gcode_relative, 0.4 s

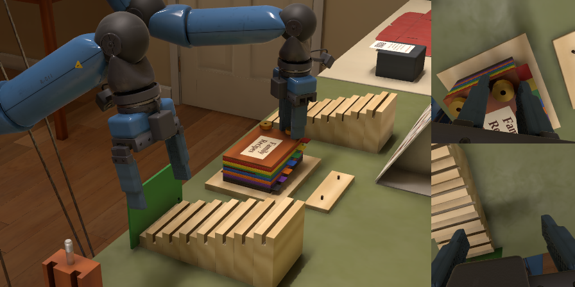R 449 -251 994, 22 -10 -97, -39 -92 0, 94. L 603 172 909, 0 0 -100, 60 -80 0, 35. Base. Camera 711 -1056 1476, -19 88 -44, 98 21 -1

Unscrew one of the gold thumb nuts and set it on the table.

T2 G91 G1 X0.2 Y0.1 Z0.7 A0.0 B0.0 C-1.2 S14.6
